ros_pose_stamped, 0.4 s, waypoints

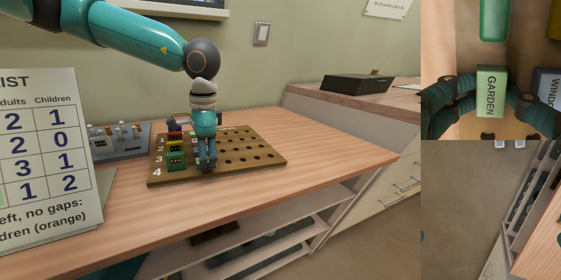R 318 -192 1294, 0 0 -100, 0 100 0, 126, tips 0 -75 146, 12 74 147, -12 74 147. L 371 292 820, 0 -1 -100, 53 85 -1, 22, tips 0 20 145, 12 -19 146, -12 -19 146. Base. Head 46 30. Camera 171 65 1061, 60 62 -51, 72 -70 0
right_pose: {position: {x: 0.3182, y: -0.1920, z: 1.2939}, orientation: {x: 0.000, y: 1.000, z: 0.000, w: 0.000}}
right_gripper: {position: 0.1261}
right_thumb: {thumb_x: 0.0000, thumb_y: -0.0749, thumb_z: 0.1456}
right_index: {index_x: 0.0115, index_y: 0.0736, index_z: 0.1467}
right_middle: {middle_x: -0.0115, middle_y: 0.0736, middle_z: 0.1467}
left_pose: {position: {x: 0.3708, y: 0.2917, z: 0.8200}, orientation: {x: 0.276, y: 0.961, z: -0.004, w: 0.002}}
left_gripper: {position: 0.0223}
left_thumb: {thumb_x: 0.0000, thumb_y: 0.0201, thumb_z: 0.1451}
left_index: {index_x: 0.0115, index_y: -0.0192, index_z: 0.1463}
left_middle: {middle_x: -0.0115, middle_y: -0.0193, middle_z: 0.1463}
base: {forward: 0.0000, left: 0.0000, turn_left: 0.000}
head: {pan: 0.800, tilt: 0.532}

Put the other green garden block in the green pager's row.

right_pose: {position: {x: 0.3182, y: -0.1919, z: 1.2939}, orientation: {x: 0.000, y: 1.000, z: 0.000, w: 0.000}}
left_pose: {position: {x: 0.3708, y: 0.2917, z: 0.8183}, orientation: {x: 0.276, y: 0.961, z: -0.004, w: 0.003}}
left_gripper: {position: 0.0078}
left_thumb: {thumb_x: 0.0000, thumb_y: 0.0151, thumb_z: 0.1441}
left_index: {index_x: 0.0115, index_y: -0.0152, index_z: 0.1453}
left_middle: {middle_x: -0.0115, middle_y: -0.0153, middle_z: 0.1453}
base: {forward: -0.0001, left: 0.0000, turn_left: 0.000}
